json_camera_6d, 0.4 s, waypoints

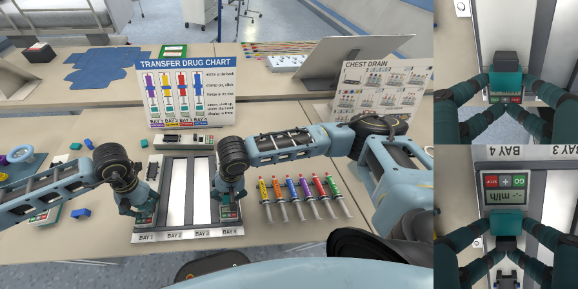R 36 159 554, 0 61 79, -100 4 -4, 34, tips 19 -25 131, 19 26 132, -19 9 127, -19 -8 127. L -226 200 518, 1 73 68, 100 -5 4, 34, tips 19 25 131, 19 -26 132, -19 -7 126, -19 8 126. Base. Camera 611, 0 -61 -79
{"right": {"position": [0.036, 0.159, 0.554], "rotation": [0.055, 0.792, -0.608, -0.998, 0.042, -0.037], "gripper": 0.034, "thumb": [0.019, -0.025, 0.131], "index": [0.019, 0.026, 0.132], "middle": [-0.019, 0.009, 0.127], "ring": [-0.019, -0.008, 0.127]}, "left": {"position": [-0.226, 0.200, 0.518], "rotation": [-0.061, -0.682, 0.729, 0.998, -0.048, 0.038], "gripper": 0.034, "thumb": [0.019, 0.025, 0.131], "index": [0.019, -0.026, 0.132], "middle": [-0.019, -0.007, 0.126], "ring": [-0.019, 0.008, 0.126]}, "base": [0.000, 0.000, 0.000]}

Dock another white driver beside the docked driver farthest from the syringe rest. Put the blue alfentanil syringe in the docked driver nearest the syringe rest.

{"right": {"position": [0.047, 0.138, 0.529], "rotation": [0.055, 0.791, -0.609, -0.998, 0.042, -0.036], "gripper": 0.044, "thumb": [0.019, -0.029, 0.131], "index": [0.019, 0.030, 0.132], "middle": [-0.019, 0.028, 0.131], "ring": [-0.019, -0.027, 0.131]}, "left": {"position": [-0.236, 0.178, 0.494], "rotation": [-0.061, -0.683, 0.728, 0.998, -0.048, 0.038], "gripper": 0.069, "thumb": [0.019, 0.042, 0.131], "index": [0.019, -0.043, 0.131], "middle": [-0.019, -0.041, 0.131], "ring": [-0.019, 0.040, 0.131]}, "base": [0.000, 0.000, 0.000]}
